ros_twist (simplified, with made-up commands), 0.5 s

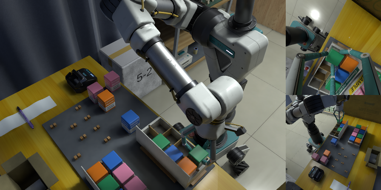R 345 195 93, 0 -1 -100, 99 16 0, 47, tips 0 -25 198, 29 14 199, -29 14 199. Base. Camera 708 423 822, -35 -56 -75, -84 54 -1

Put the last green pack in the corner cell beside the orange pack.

twist: {linear: {x: -0.003, y: 0.000, z: 0.003}, angular: {x: 0.00, y: 0.00, z: 0.00}}
gripper: {position: 0.046}
thumb: {thumb_x: 0.000, thumb_y: -0.006, thumb_z: 0.001}
index: {index_x: 0.016, index_y: 0.007, index_z: 0.002}
middle: {middle_x: -0.017, middle_y: 0.006, middle_z: 0.003}
cmd_vel: {linear: {x: 0.000, y: 0.000}, angular: {z: 0.000}}
